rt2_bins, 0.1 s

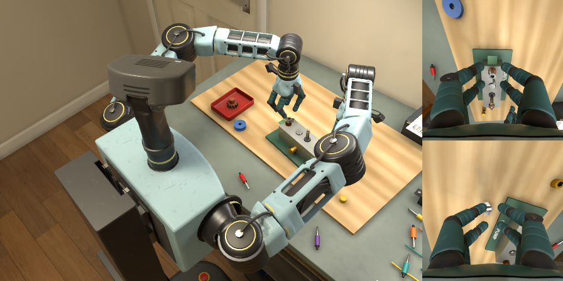R 609 -93 91, -1 1 -100, -97 -24 1, 17, tips 19 -17 130, 19 16 130, -19 16 130, -19 -16 130. L 531 81 135, 0 0 -100, 100 -8 0, 27, tips 19 21 131, 19 -22 131, -19 -22 131, -19 22 131. Base. Camera -168 -531 1033, 37 56 -75, 77 -63 -9

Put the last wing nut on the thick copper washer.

0 129 128 126 129 128 129 208 128 127 129 128 131 129 128 131 129 128 125 129 128 128 128 128 128 128 194 128 128 128 128 128 128 128 128 128 128 128 128 128 128 128
